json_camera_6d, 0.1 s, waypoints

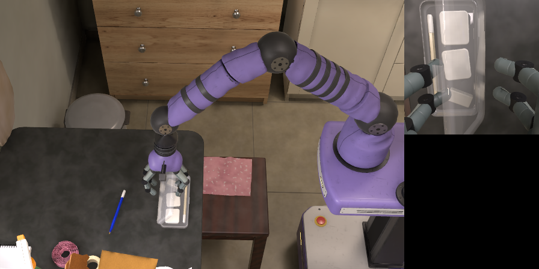R -104 152 1685, -4 75 67, -100 -4 -1, 53, tips 18 -37 144, 18 32 143, -18 33 144, -18 -32 144. Camera 1521, 1 -58 -81
{"arm": {"position": [-0.104, 0.152, 1.685], "rotation": [-0.017, 0.665, -0.747, -0.999, -0.039, -0.012], "gripper": 0.053, "thumb": [0.018, -0.037, 0.144], "index": [0.018, 0.032, 0.143], "middle": [-0.018, 0.033, 0.144], "ring": [-0.018, -0.032, 0.144]}}

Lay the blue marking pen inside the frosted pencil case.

{"arm": {"position": [-0.110, 0.153, 1.681], "rotation": [-0.004, 0.662, -0.750, -0.995, -0.076, -0.062], "gripper": 0.049, "thumb": [0.018, -0.038, 0.139], "index": [0.018, 0.037, 0.137], "middle": [-0.018, 0.038, 0.138], "ring": [-0.018, -0.037, 0.138]}}
